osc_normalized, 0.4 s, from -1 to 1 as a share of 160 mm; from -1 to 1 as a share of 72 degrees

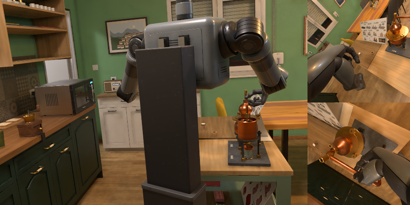R 671 -36 1120, -11 97 -22, 22 -19 -96, 5, tips 17 36 123, 24 58 124, 6 57 124, -14 43 56. L 522 352 1277, 0 0 -100, -100 9 0, 17, tips 17 -23 108, 26 -69 109, 6 -44 75, -13 -40 67. Base. Camera -929 -526 1464, 80 57 -20, 57 -82 -8

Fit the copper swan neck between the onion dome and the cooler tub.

[0.000, 0.000, 0.000, 0.000, 0.000, 0.000, 0.85, -0.034, -0.232, 0.120, 0.012, 0.158, 0.079, 0.000, 0.118, 0.062, 0.000, 0.000, 0.000, 0.000, 0.000, 0.000, 0.000, 0.000, 0.000, 0.65, 0.000, 0.000, 0.000, 0.000, 0.000, 0.000, 0.000, 0.000, 0.000, 0.000, 0.000, 0.000, 0.000, 0.000, 0.000]
